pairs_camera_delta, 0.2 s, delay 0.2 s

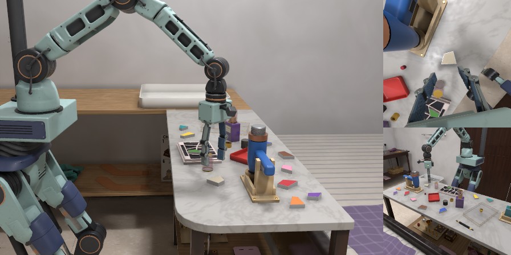R 69 92 1339, -2 96 28, -68 19 -71, 67. Base. Camera 537, 2 -96 -28

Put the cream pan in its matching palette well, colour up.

position x=+8 y=+33 z=-17 rotation rx=-0.4 ry=-1.0 rz=-0.7
